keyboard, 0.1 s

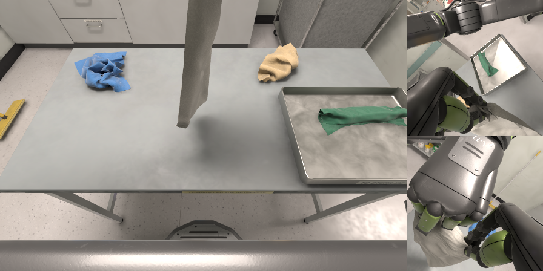R 8 72 372, -4 100 -6, -100 -4 -2, 0, tips 16 34 125, 25 48 125, 7 49 126, -10 43 56, -22 42 51. L 7 77 287, 3 100 7, -100 3 -7, 0, tips 14 -34 125, 25 -47 125, 7 -49 126, -10 -43 56, -22 -41 51. Base. Head 0 58. Camera 1326, 0 85 53, 100 0 0

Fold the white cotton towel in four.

B -3 -20 0.1
